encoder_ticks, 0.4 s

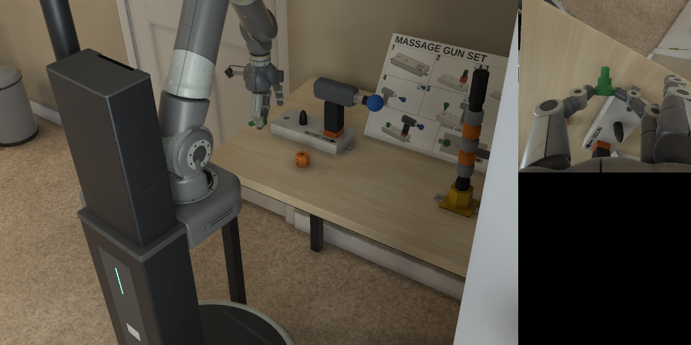R joints -2 22 21 118 -22 50 -13, 490 162 71, -2 1 -100, 88 47 -1, 34, tips 0 -31 176, 30 107 171, 0 27 177, -30 101 173. Torso joints 638. Base. Camera -614 -918 992, 57 57 -59, 68 -73 -6
2027,2293,2284,3386,1793,2622,1896,34,0,-31,176,30,107,171,0,27,177,-30,101,173,638,0,0,2048

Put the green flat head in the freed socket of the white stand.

1861,2279,2212,3371,1570,2698,2099,19,0,-23,173,30,106,171,0,12,173,-30,95,176,638,0,0,2048
